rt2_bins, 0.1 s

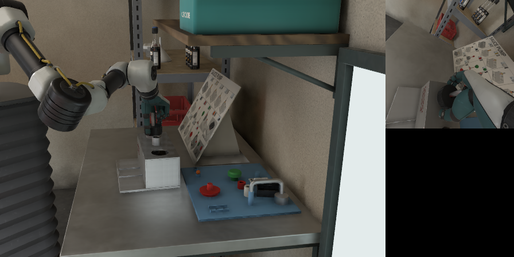R 392 -330 131, -1 -2 -100, 89 46 -1, 64, tips 14 7 124, 24 86 125, 6 86 125, -10 40 66, -22 39 59. Base. Camera -487 -1278 517, 72 63 -29, 66 -75 0

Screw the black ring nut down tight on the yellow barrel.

0 128 128 128 128 129 159 86 128 128 128 128 128 128 128 128 128 128 128 128 128 128 128 128 128 128
